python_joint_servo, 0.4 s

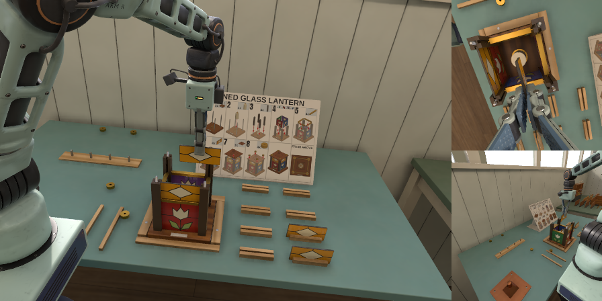R joints -71 -28 -103 107 -29 68 68, 313 -319 248, 0 -1 -100, 100 1 0, 3. Torso joints 357. Base. Camera -375 -400 657, 86 2 -51, 7 -99 8
arm.servo_j([-1.243, -0.480, -1.799, 1.874, -0.511, 1.190, 1.183])
arm.gripper.move(0.003)
torso.move(0.357)
base.move(0.000, 0.000, 0.000)

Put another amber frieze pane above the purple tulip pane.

arm.servo_j([-1.212, -0.431, -1.737, 1.903, -0.456, 1.197, 1.200])
arm.gripper.move(0.000)
